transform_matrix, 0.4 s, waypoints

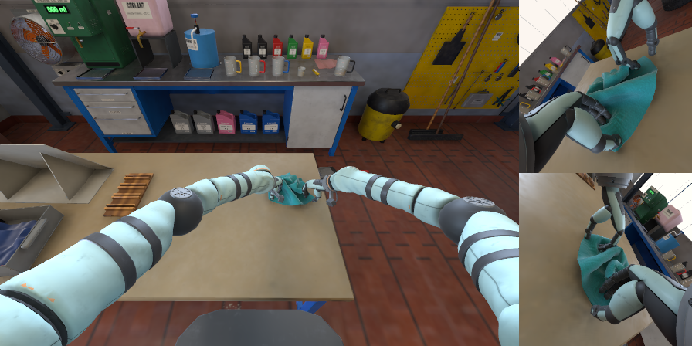R 558 -202 868, 0 0 -100, 71 70 0, 22, tips 13 22 104, 18 57 105, 3 56 105. L 577 -63 865, 0 0 -100, -87 50 0, 29, tips 13 -18 104, 18 -61 105, 4 -60 105. Base. Head 0 45. Camera 87 -2 1504, 69 0 -72, 0 -100 0
right matrix: -0.705 0.710 -0.003 0.558 0.710 0.704 -0.003 -0.202 0.000 -0.004 -1.000 0.868; gripper: 0.022; thumb: 0.013 0.022 0.104; index: 0.018 0.057 0.105; middle: 0.003 0.056 0.105
left matrix: -0.498 -0.867 0.000 0.577 -0.867 0.498 -0.001 -0.063 0.001 -0.001 -1.000 0.865; gripper: 0.029; thumb: 0.013 -0.018 0.104; index: 0.018 -0.061 0.105; middle: 0.004 -0.060 0.105
base: 0.000 0.000 0.000
head: 0.001 0.785

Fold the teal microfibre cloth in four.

right matrix: -0.704 0.710 -0.002 0.559 0.710 0.704 -0.003 -0.202 -0.001 -0.004 -1.000 0.863; index: 0.017 0.057 0.105; middle: 0.003 0.057 0.105
left matrix: -0.498 -0.867 0.000 0.577 -0.867 0.498 -0.001 -0.063 0.001 0.000 -1.000 0.865; thumb: 0.013 -0.019 0.104
